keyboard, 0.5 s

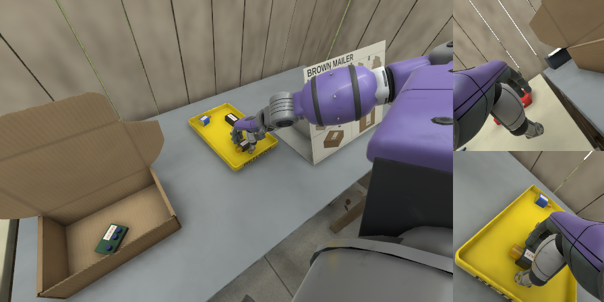R 58 464 441, 0 100 0, -68 0 73, 52, tips 15 14 124, 21 80 125, 4 80 125, -13 81 122. L -465 424 -74, -27 82 51, 39 57 -72, 60, tips 15 -9 124, 22 -84 126, 4 -84 125, -13 -85 122. Base. Head -46 48. Camera 1265, 0 75 67, 100 0 0

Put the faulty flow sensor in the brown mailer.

R> x16 thumb 0 8 0 index 0 -8 0 middle 0 -9 0 ring 0 -10 0
